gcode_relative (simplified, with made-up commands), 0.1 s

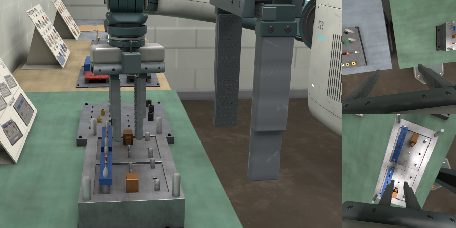R 539 53 126, 0 1 -100, -99 -17 0, 30. L 446 504 278, 0 0 -100, 0 -100 0, 128. Base. Camera 570 937 435, -12 -95 -29, -99 12 1

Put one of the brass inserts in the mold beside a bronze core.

T1 G91 G1 X1.9 Y-23.1 Z-0.1 A0.1 B0.0 C3.1 S29.9
